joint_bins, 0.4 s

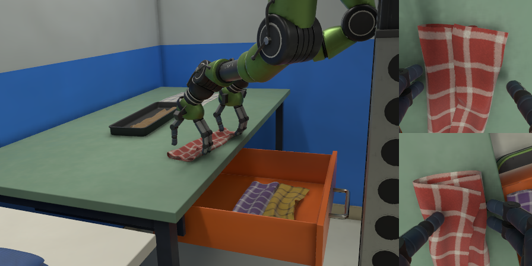R joints -6 -21 97 -23 -36 -147, 381 -216 828, 6 -2 -100, -97 22 -6, 52, tips 0 -35 146, 12 34 147, -12 34 147. L joints -38 -1 79 -30 -41 -136, 446 -16 829, 7 -2 -100, 98 -18 7, 104, tips 0 61 146, 12 -60 146, -12 -60 147. Torso joints 789. Base. Camera -48 1023 1204, 39 -88 -28, -92 -39 -5

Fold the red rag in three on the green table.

128 129 123 126 132 131 105 128 128 128 128 128 128 128 128 128 128 129 123 126 131 131 211 128 128 128 128 128 128 128 128 128 128 128 128 128
